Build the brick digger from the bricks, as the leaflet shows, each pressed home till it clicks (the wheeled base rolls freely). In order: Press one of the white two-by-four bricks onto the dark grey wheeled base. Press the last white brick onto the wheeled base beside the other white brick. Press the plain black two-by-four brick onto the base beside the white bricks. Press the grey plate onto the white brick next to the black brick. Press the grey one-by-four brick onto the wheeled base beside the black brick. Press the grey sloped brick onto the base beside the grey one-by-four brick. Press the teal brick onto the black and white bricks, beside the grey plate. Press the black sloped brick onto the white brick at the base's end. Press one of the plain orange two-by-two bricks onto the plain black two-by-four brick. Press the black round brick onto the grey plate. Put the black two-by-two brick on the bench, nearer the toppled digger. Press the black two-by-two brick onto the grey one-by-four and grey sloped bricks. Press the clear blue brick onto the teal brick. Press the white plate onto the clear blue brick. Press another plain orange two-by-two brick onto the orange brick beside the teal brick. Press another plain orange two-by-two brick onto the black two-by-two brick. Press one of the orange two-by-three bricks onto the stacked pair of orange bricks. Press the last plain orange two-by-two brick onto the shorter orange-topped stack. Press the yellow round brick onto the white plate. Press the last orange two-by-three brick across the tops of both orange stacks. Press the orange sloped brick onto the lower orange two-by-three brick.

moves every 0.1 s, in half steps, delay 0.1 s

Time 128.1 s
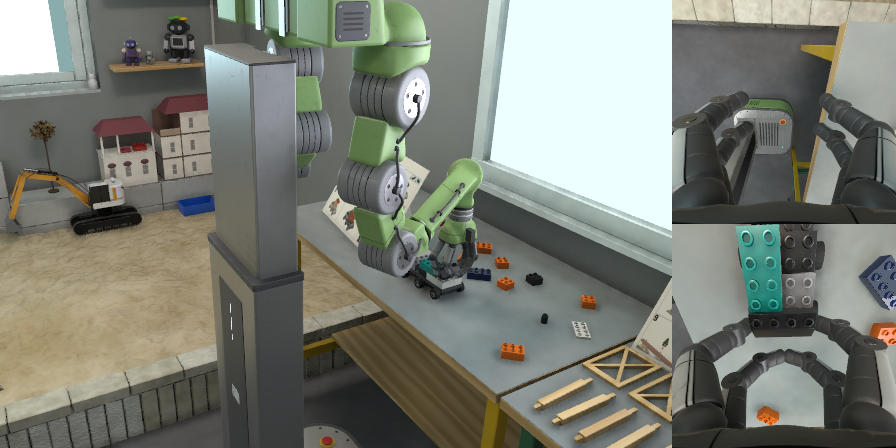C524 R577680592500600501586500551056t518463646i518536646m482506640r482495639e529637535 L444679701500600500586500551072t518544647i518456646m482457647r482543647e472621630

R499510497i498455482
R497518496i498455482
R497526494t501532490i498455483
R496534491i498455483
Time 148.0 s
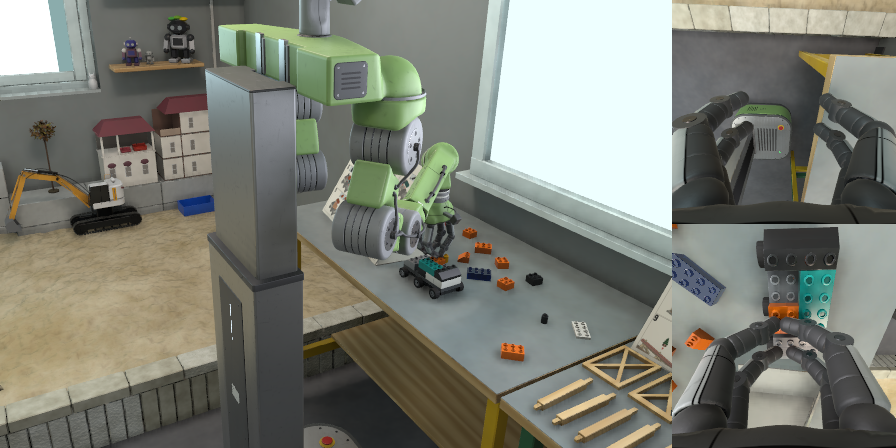C524 R567677616502600501414502449000t518490646i518503644m482510647r482491647e534632548 L442684711500600500586500551072t518544647i518456646m482457647r482543647e468636640

R498500495i500512506e501506503
R497498496i500512505e502500501
R497496496t500501500i500513505
R497496496t500499500i500513504
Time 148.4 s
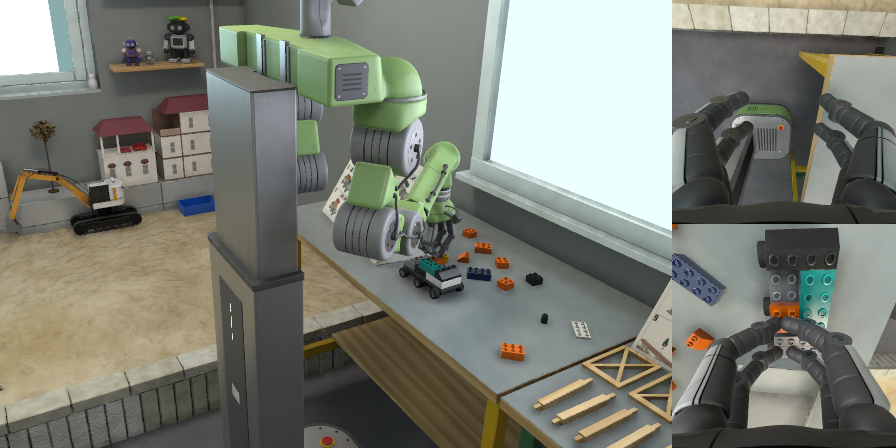C524 R568677616500600500414500449000t518491647i518505646m482510647r482491647e534633549 L443684711500600500586500551072t518544647i518456646m482457647r482543647e468636640

R497492496t500499500i500512503
R497490496
R497488496
R497488496
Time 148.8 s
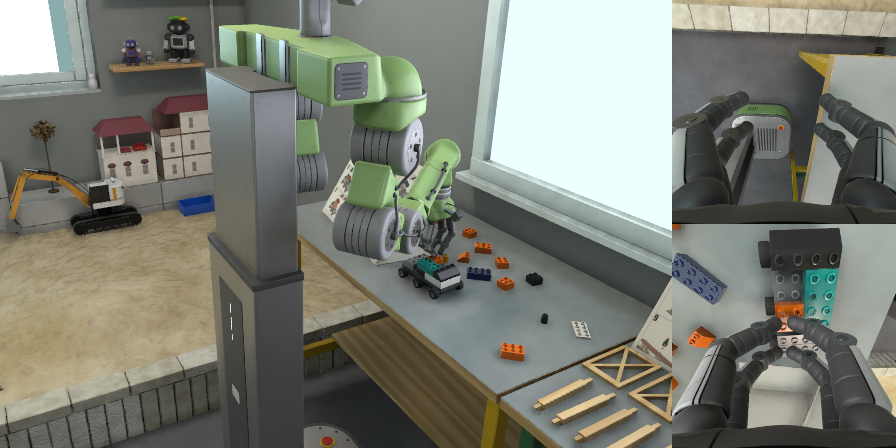C524 R567675616500600500414500449005t518491646i518512648m482510647r482491647e534632549 L442684711500600500586500551072t518544647i518456646m482457647r482543647e468636640

R499490497i500499499
Ri500493498
Ri500492497
hold
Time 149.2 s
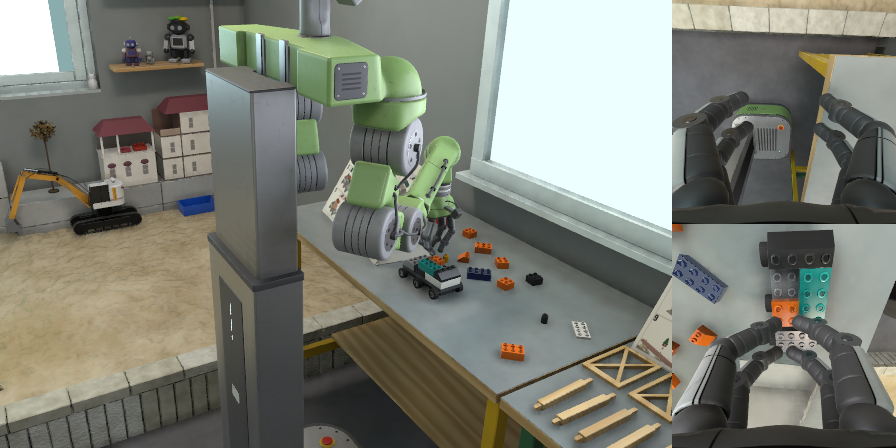C524 R567673616500600500414500449008t518491646i518515649m482510647r482491647e534631549 L442684711500600500586500551072t518544647i518456646m482457647r482543647e468636640

hold
hold
R499492497t500494500i500505500m500505500r500494500
R499486497500502500500t500488500i500511500m500511500r500489500
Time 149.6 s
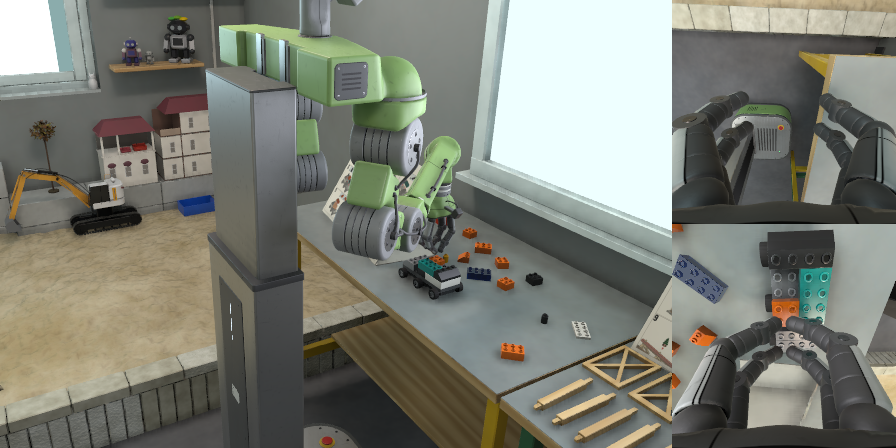C524 R567673616500600500414500449003t518491646i518510647m482510647r482491647e534631549 L442684711500600500586500551072t518544647i518456646m482457647r482543647e468636640

R503482495500516500500t500484500i500516500m500516500r500484500
R510484489500534500500t500487500i500513500m500514500r500487500
R526490475500560500500t500493500
R544498458500582500500m500504500r500496500
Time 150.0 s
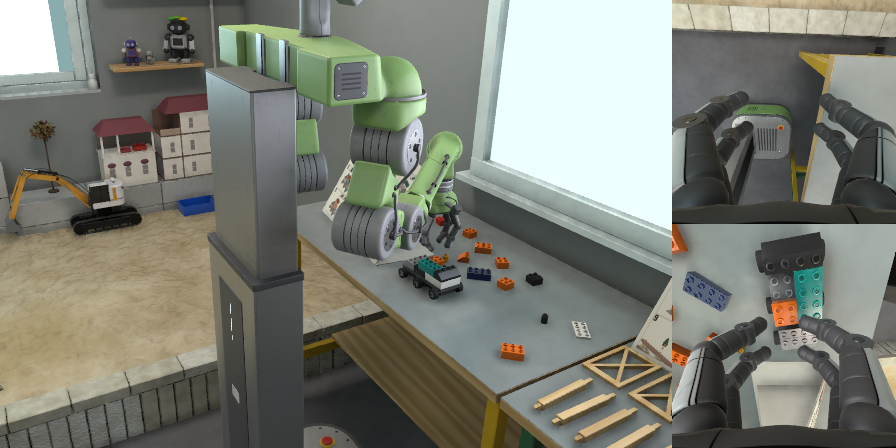C524 R569670615500600500407500464034t518474646i518525647m482525647r482476647e534629549 L442684711500600500586500551072t518544647i518456646m482457647r482543647e468636640

R566506442500596500500
R582512430500600500500
R593518420500600500500e517514484
R595520416498598499500e520506483
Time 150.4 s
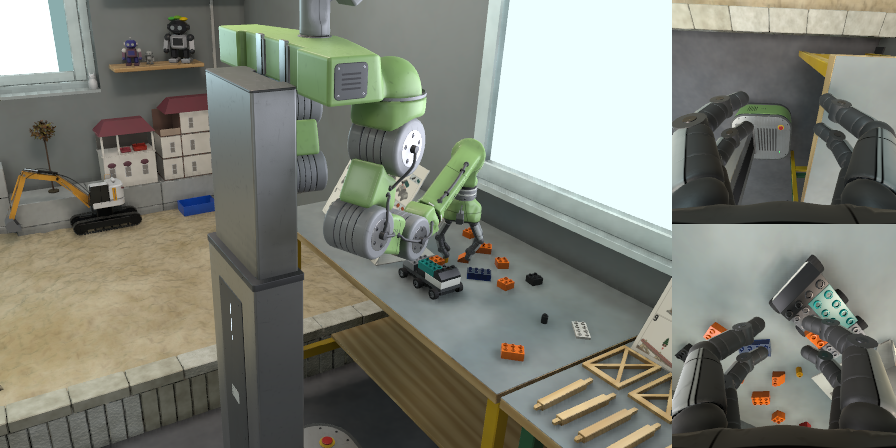C524 R583672602500600501405500532037t518473647i518527647m482527647r482473647e537633546 L442684711500600500586500551072t518544647i518456646m482457647r482543647e468636640

R598522416498594499500e523506487
R599524414498592499500
R599526414498592499500
R599526414499594497500
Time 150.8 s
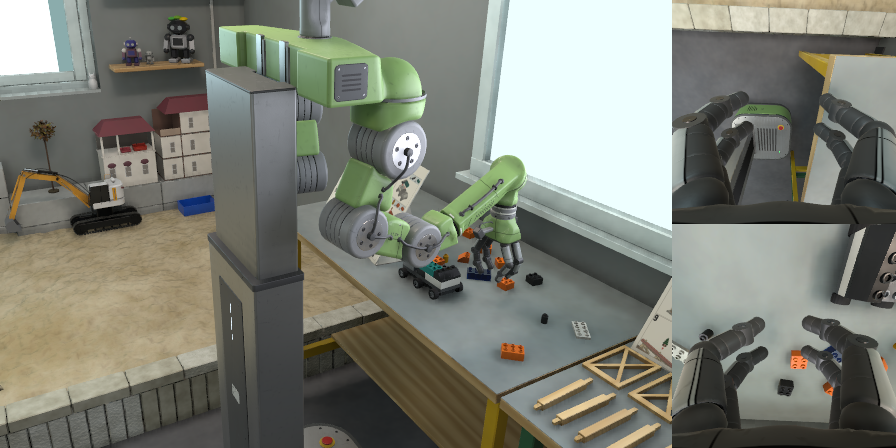C524 R604677585499600500447499585037t518473647i518527647m482527647r482473647e542635543 L442684711500600500586500551072t518544647i518456646m482457647r482543647e468636640

R597528417499596497500
R593528420501598498500
R582526430501596498500
R563524443498590499500
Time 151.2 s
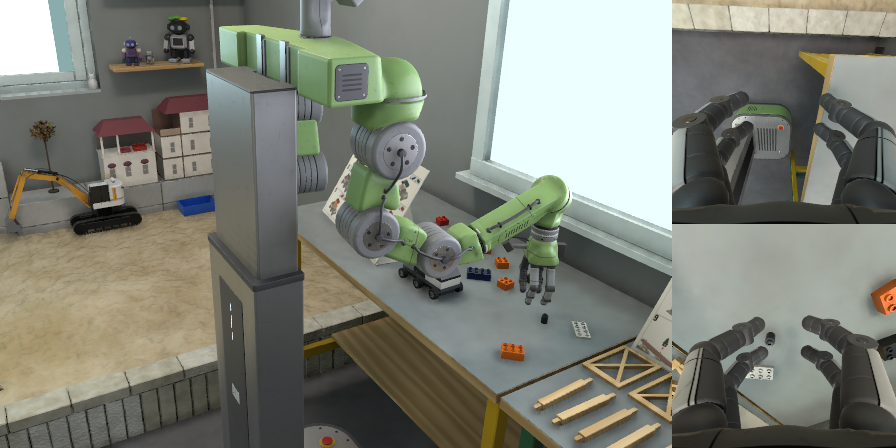C524 R623683568499600501514499599037t518473647i518527647m482527647r482473647e553640542 L443684711500600500586500551072t518544647i518456646m482457647r482543647e468636640

R542520463498568499500
R522516480499542497500
R509508491499520497500
R502502496
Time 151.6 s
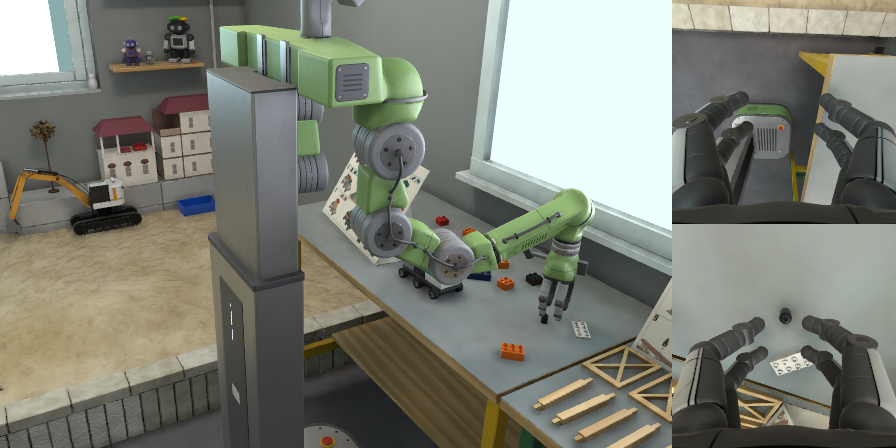C524 R631687562500600500555500584037t518473647i518527647m482527647r482473647e560644541 L443684711500600500586500551072t518544647i518456646m482457647r482543647e468636640

hold
hold
hold
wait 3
R500510500t500505500i500495500m500495500r500505500
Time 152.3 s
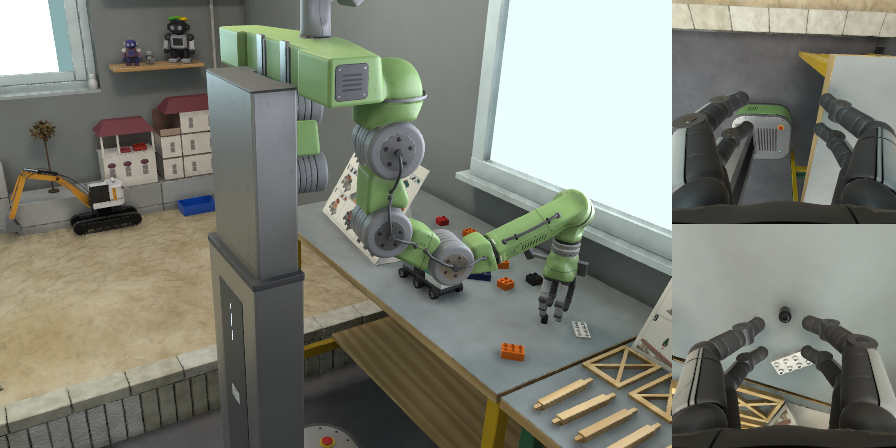C524 R631687562500600500555500583037t518473647i518527647m482527647r482473647e560644541 L442684711500600500586500551072t518544647i518456646m482457647r482543647e468636640

R501522503
R502526501t500505500i500495500m500495500r500505500
R501520498t500505500i500495500m500495500r500505500
R499514497t500505500i500495500m500495500r500505500
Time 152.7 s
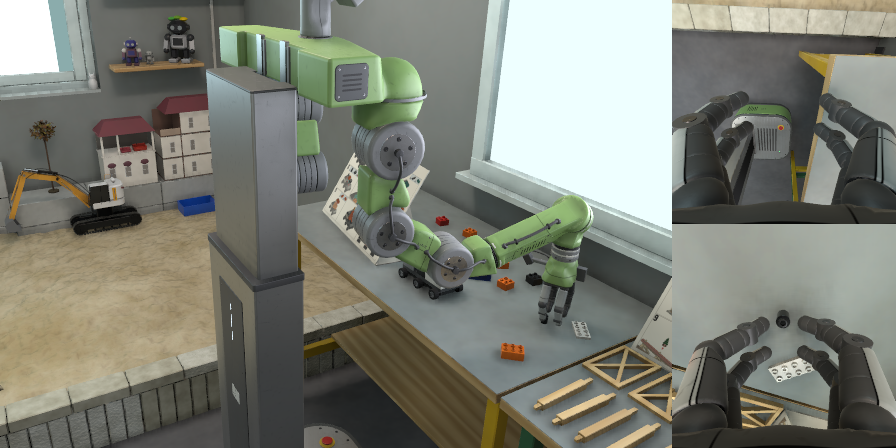C524 R632691562500600500555500583027t518478646i518522647m482522647r482478647e560645541 L442684711500600500586500551072t518544647i518456646m482457647r482543647e468636640

R498508499t500505500i500495500m500495500r500505500
Rt500505500i500495500m500495500r500505500
Rt500505500i500495500m500495500r500505500
Rt500505500i500495500m500495500r500505500
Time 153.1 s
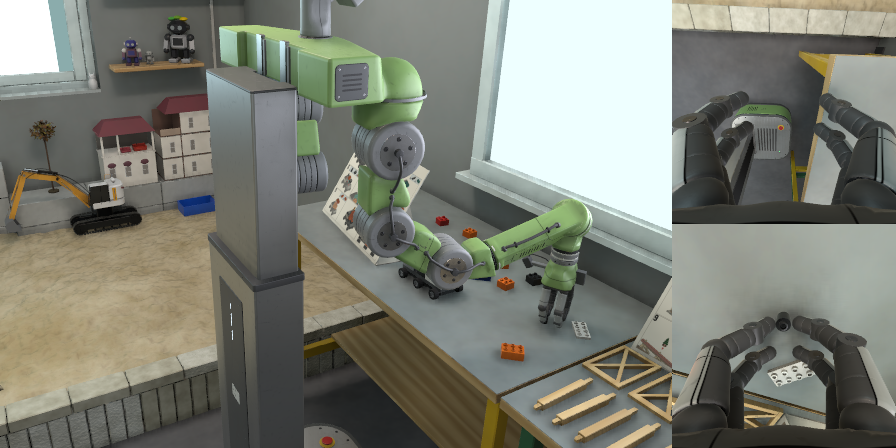C524 R632693562500600500555500583015t518485646i518516647m482516647r482484647e559646541 L442684711500600500586500551072t518544647i518456646m482457647r482543647e468636640

Rt501500500i500499500m500495500r500506500
Rt500499500m500495500r500506500
Rm500495500r500506500
Rm500494500r500506500
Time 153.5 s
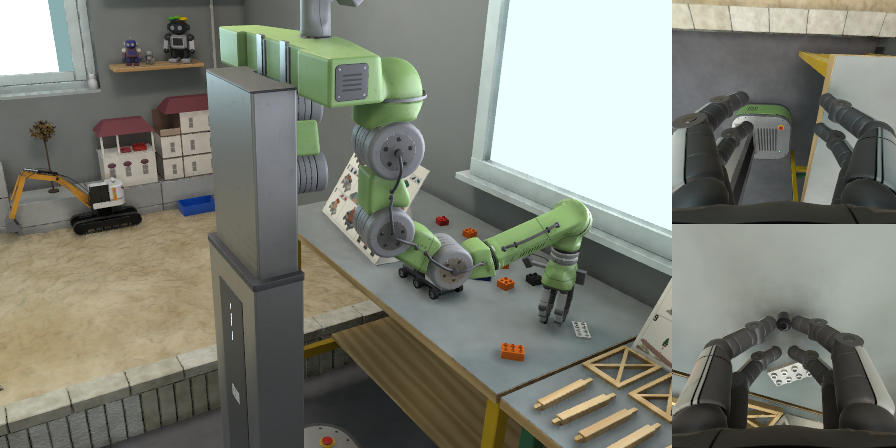C524 R632693562500600500555500583014t519485647i518515647m482511647r482490647e559646541 L442684711500600500586500551072t518544647i518456646m482457647r482543647e468636640

R498498499m500494500r500505500
R494484511500506500500t500505498i500493497m500495497r500506497
R487470529500512500500t500513495i500482492m500485491r500516491
R468462553500516500500t500519491i500473486m500476484r500525484
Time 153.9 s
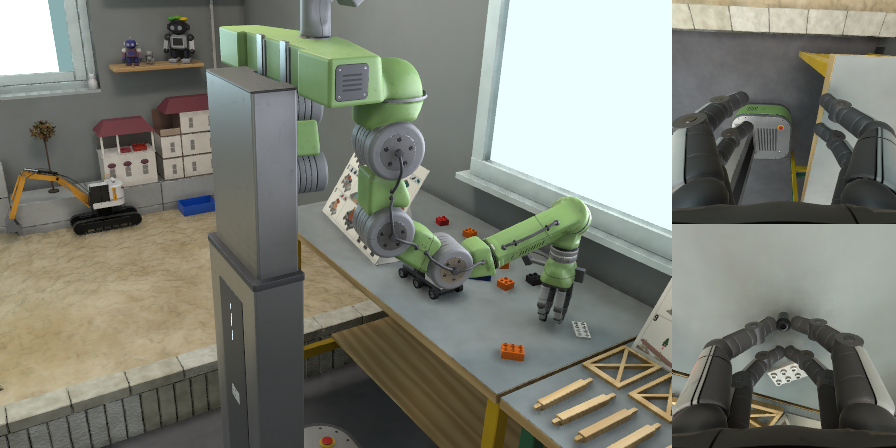C524 R631691564500600500558500582012t518486647i518514646m482507647r482494647e559646541 L443684711500600500586500551072t518544647i518456646m482457647r482543647e468636640

R445460571500520500500t500520490i500471485m500474484r500526483
R426458579502520501500t500520490e461486518 Le500502500
R411460580502520501500
R404464576502520501500
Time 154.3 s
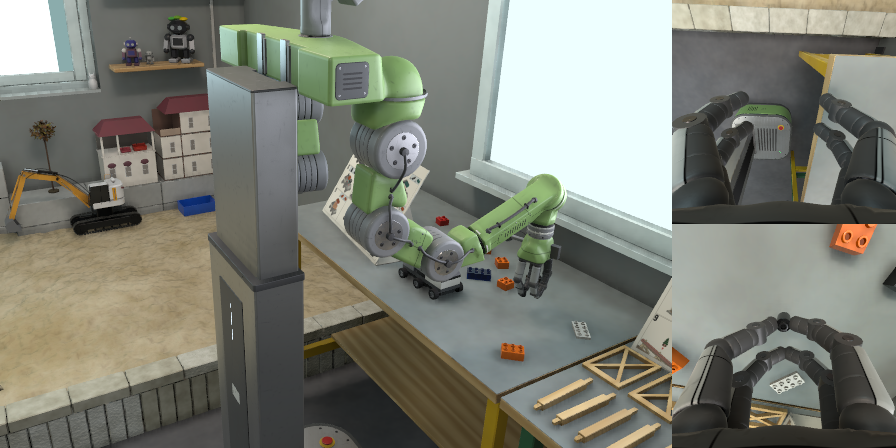C524 R619682579501600500568500573009t518487646i518513646m482506645r482496645e555644545 L443683711500600500586500551072t518544647i518456646m482457647r482543647e468636640

R400468572502520501500
R396468566501518503500
R394470560501518503500
R396476549501520503500
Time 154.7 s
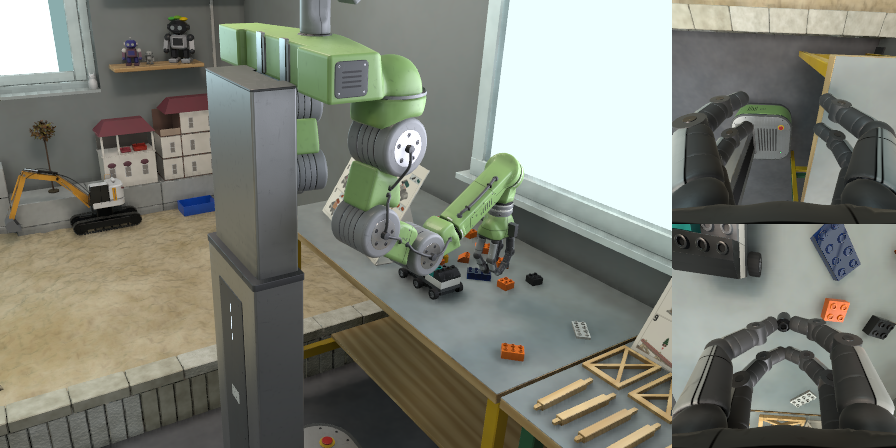C524 R598676594501600500578499563009t518487646i518513646m482506645r482496645e545642547 L442684711500600500586500551072t518544647i518456646m482457647r482543647e468636640

R399484538501520503500
R421496518501516503500
R449506503499512502500
R475508496
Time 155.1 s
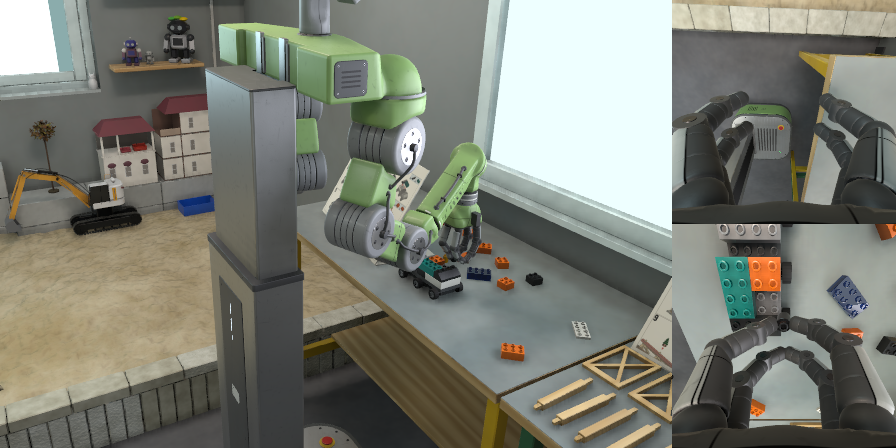C524 R580673601501600500585499553009t518487646i518513646m482506645r482496645e536639545 L442684711500600500586500551072t518544647i518456646m482457647r482543647e468636640

hold
Re491466486
R501500498502500501500
hold
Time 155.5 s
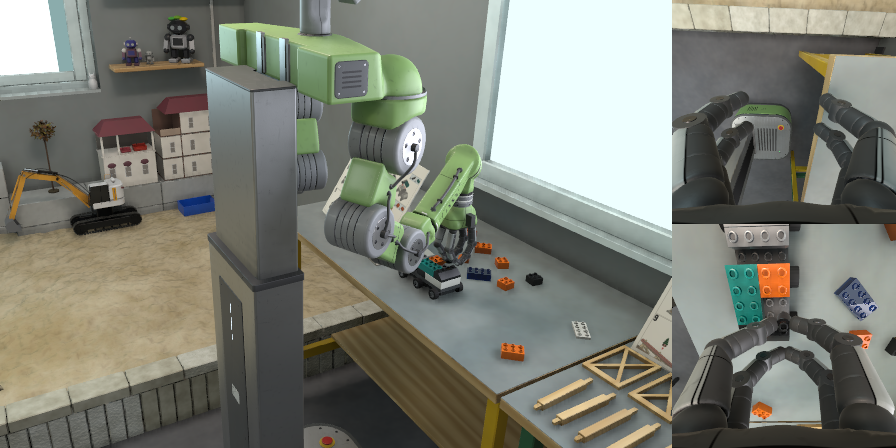C524 R578674600500600500586500551009t518487646i518513646m482506645r482496645e535639543 L442684711500600500586500551072t518544647i518456646m482457647r482543647e468636640

hold
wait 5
R500510496
R501518494
R501516494e498508495
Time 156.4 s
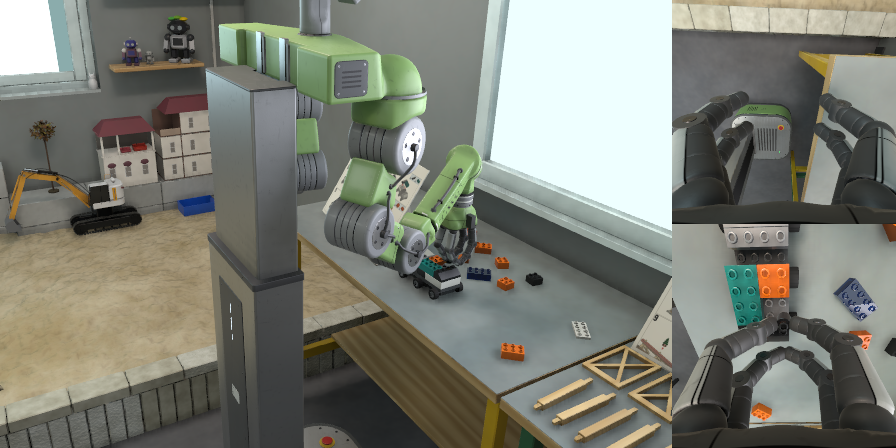C524 R578675600500600500586500551009t518487646i518513646m482506645r482496645e535640543 L442684711500600500586500551072t518544647i518456646m482457647r482543647e468636640

R499508497e498500495
R499506497e497498496
R499506497e499500497
R499504497e497496496 Le500502500
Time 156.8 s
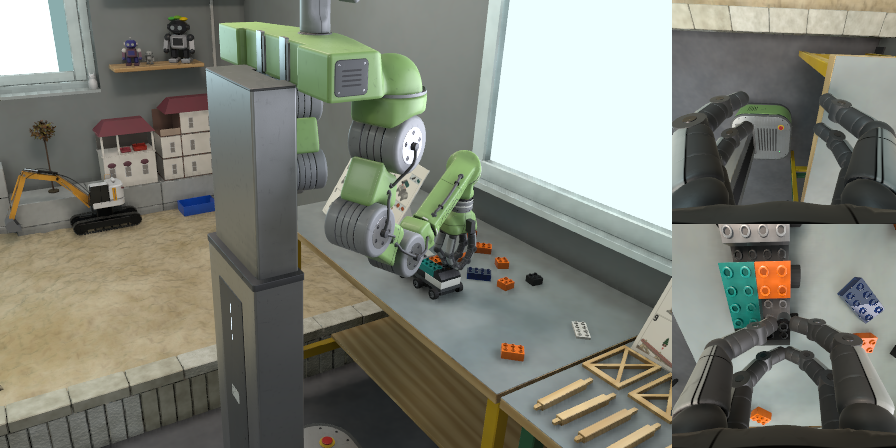C524 R578678600500600500586500551009t518487646i518513646m482506645r482496645e534641543 L442684711500600500586500551072t518544647i518456646m482457647r482543647e468636640

R500506496e499500497
Re499502497
hold
R499506497500500500500
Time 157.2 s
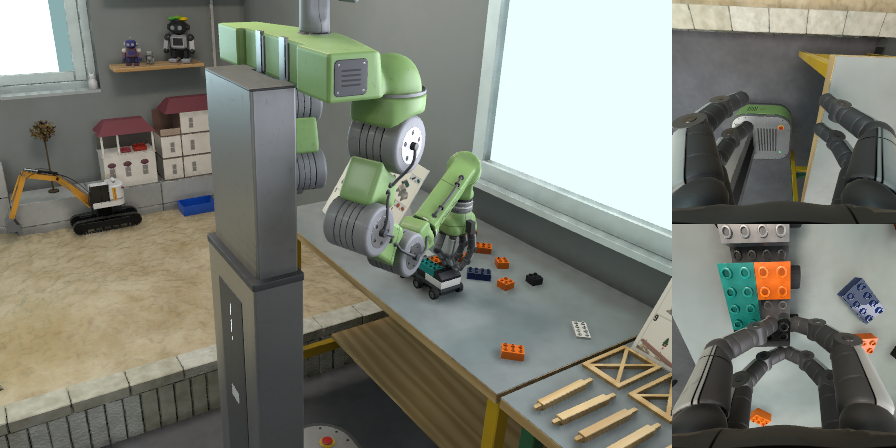C524 R578678600500600501586499551009t518488646i518513646m482506645r482496645e534641542 L442684711500600500586500551072t518544647i518456646m482457647r482543647e468636640

hold
hold
hold
hold
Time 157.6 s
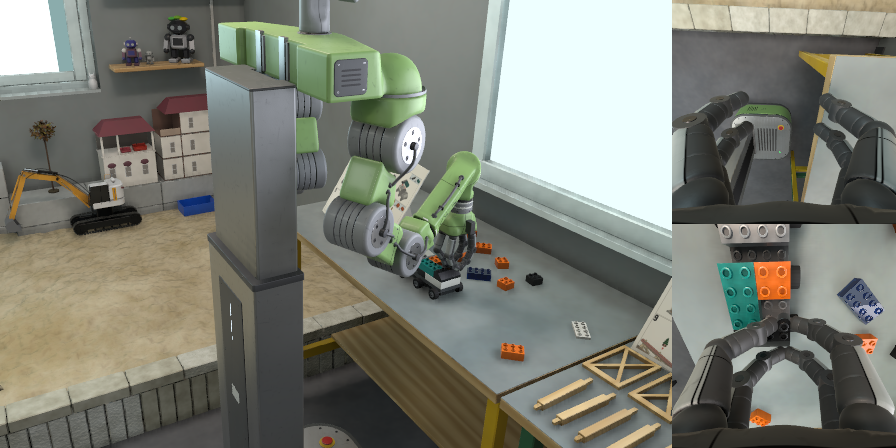C524 R578678600500600501586499551009t518488646i518513646m482506645r482496645e534641542 L442684711500600500586500551072t518544647i518456646m482457647r482543647e468636640

R501504498
R501502498
R499498497
R500494496
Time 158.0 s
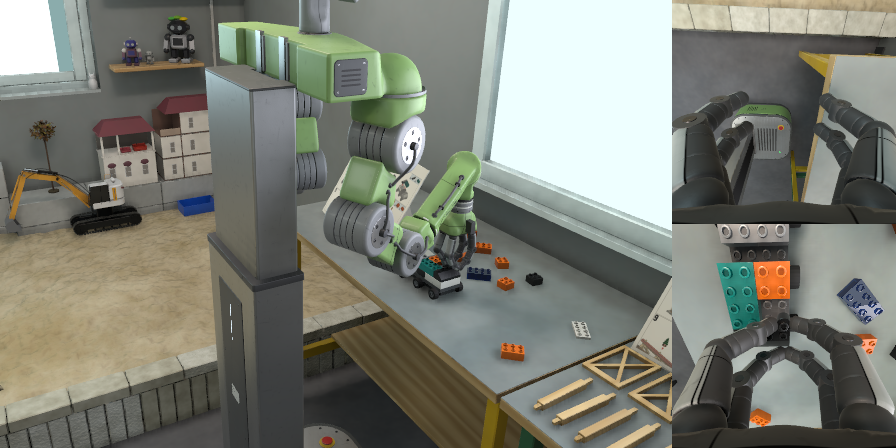C524 R578678600500600501586499551009t518488646i518513646m482506645r482496645e534641542 L442684711500600500586500551072t518544647i518456646m482457647r482543647e468636640

R501492498
R501492498
R499496497
hold
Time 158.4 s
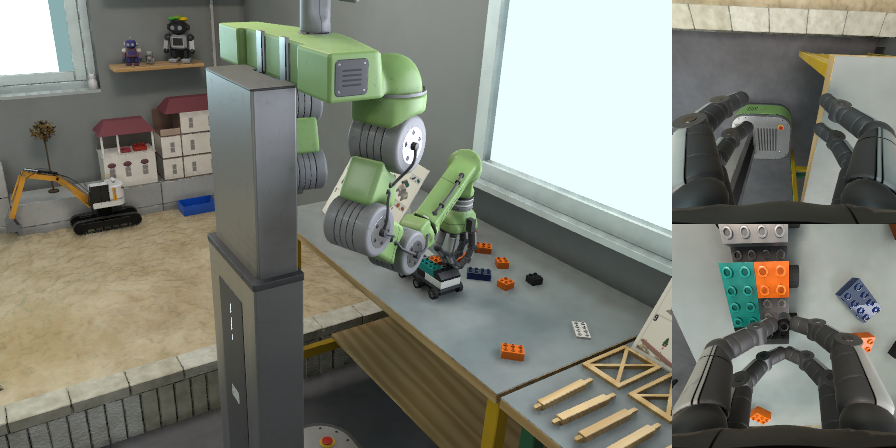C524 R579677600500600501586500551009t518488646i518513646m482506645r482496645e534640542 L442684711500600500586500551072t518544647i518456646m482457647r482543647e468636640

hold
hold
R499502497502500501500
R497504496
R500504496
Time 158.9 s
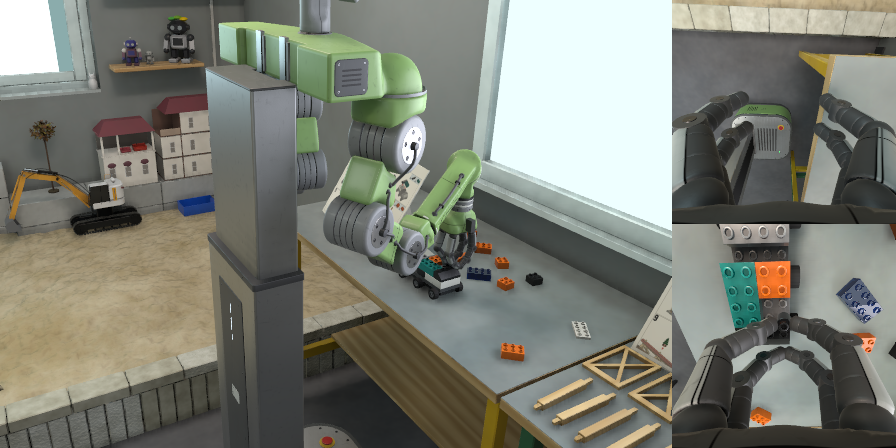C524 R578677600500600501586500551009t518488646i518513646m482506645r482496645e534640542 L442684711500600500586500551072t518544647i518456646m482457647r482543647e468636640

R500504496
R499504497
R499506497
R499506497
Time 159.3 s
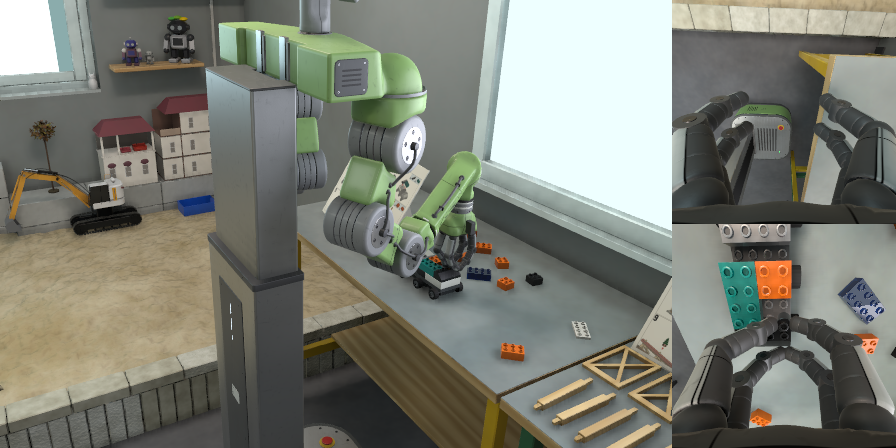C524 R578678600500600501586499551009t518488646i518513646m482506645r482496645e534641542 L442684711500600500586500551072t518544647i518456646m482457647r482543647e468636640

R499506497
R499506497
hold
hold
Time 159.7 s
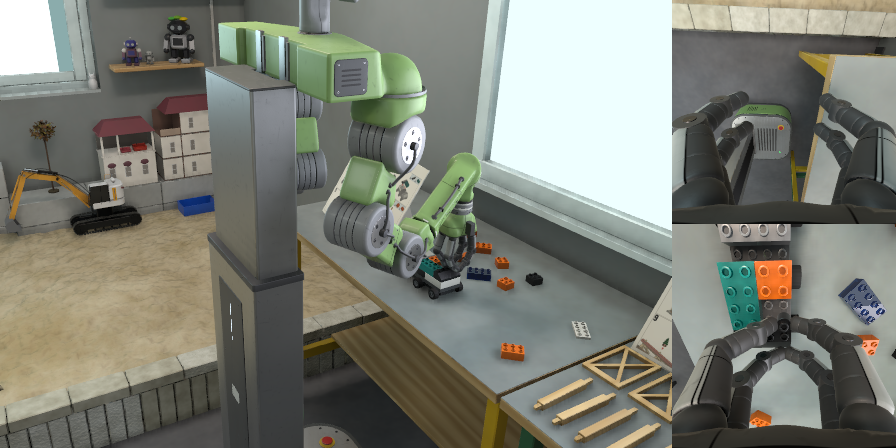C524 R578679600500600502586499551009t518488646i518513646m482506645r482496645e534642542 L442684711500600500586500551072t518544647i518456646m482457647r482543647e468636640

hold
R500508496
R498512495
hold
R498510495
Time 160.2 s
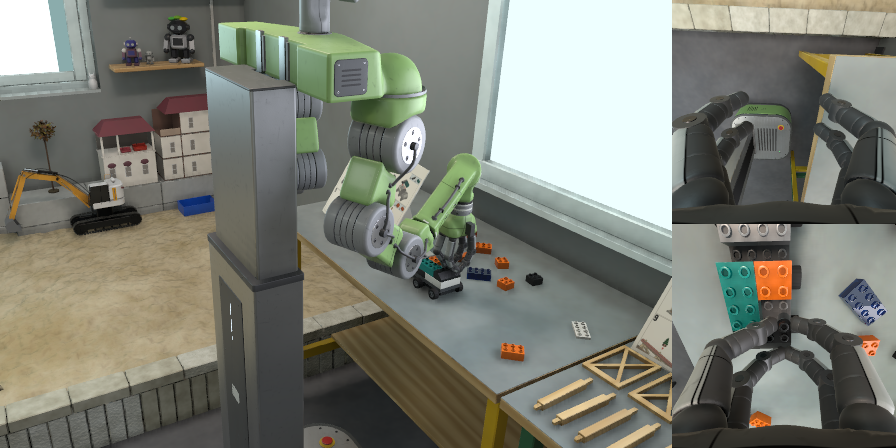C524 R578679600500600502586499551009t518488646i518513646m482506645r482496645e534642542 L442684711500600500586500551072t518544647i518456646m482457647r482543647e468636640

R500510496499500502500
hold
hold
hold
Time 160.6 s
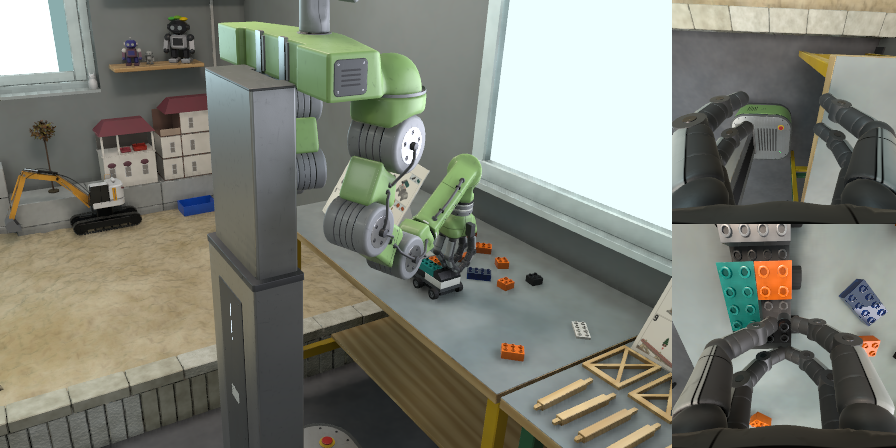C524 R578679600499600502586499551009t518488646i518513646m482506645r482496645e534642542 L442684711500600500586500551072t518544647i518456646m482457647r482543647e468636640

hold
R499504497t500514493i500478490m500480489r500520489
R501500498t500505498i500492497m500493497r500507497
R501500498t500499500i500501500m500501500r500499500
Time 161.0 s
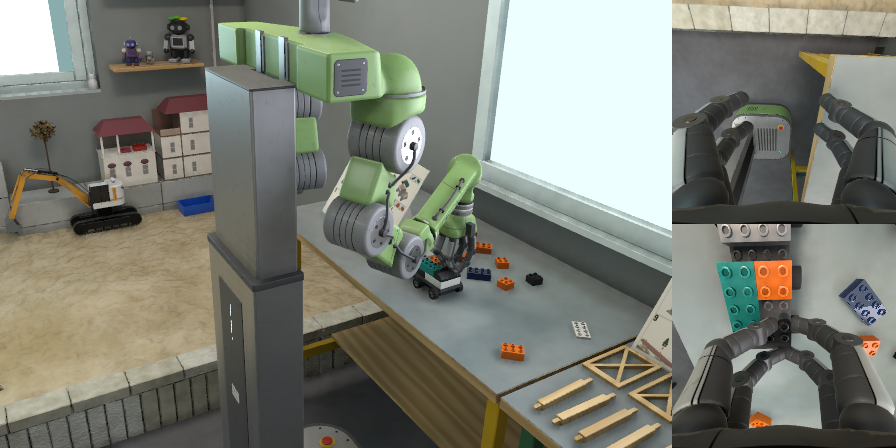C524 R578679600499600502586500551009t518488646i518513646m482506645r482496645e534642542 L442684711500600500586500551072t518544647i518456646m482457647r482543647e468636640

R499500497t500499500m500501500r500499500e498490499 Le500502500
R499498497t500499500i500502500m500501500r500499500
R501496498500498500500t500498500i500502500m500502500r500498500
R509490500500486500500t500495500i500505500m500507500r500493500
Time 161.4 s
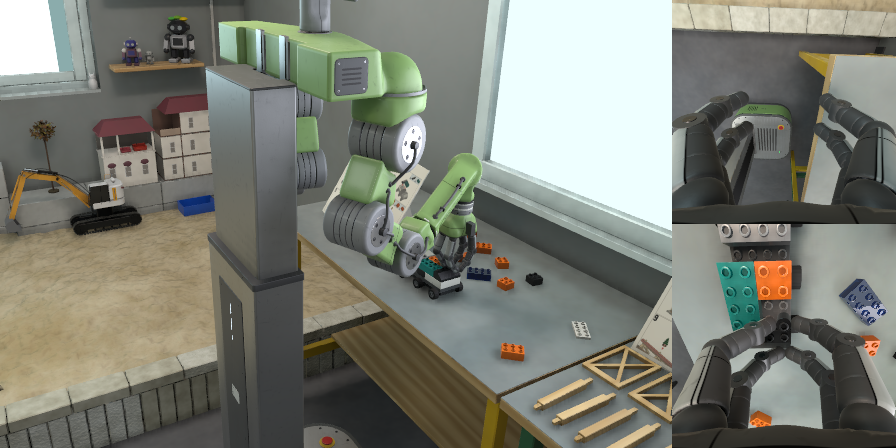C524 R578679600499600501586500551014t518485646i518515646m482508646r482494646e534640542 L442684711500600500586500551072t518544647i518456646m482457647r482543647e468636640

R521484502500470500500t500488500i500511500m500515500r500483500
R554488510501450498500t500484501i500516501m500520501r500478501
R585496519501436498500t500484501i500517501m500521501r500478501
R608504527499432497500t500489500i500510500
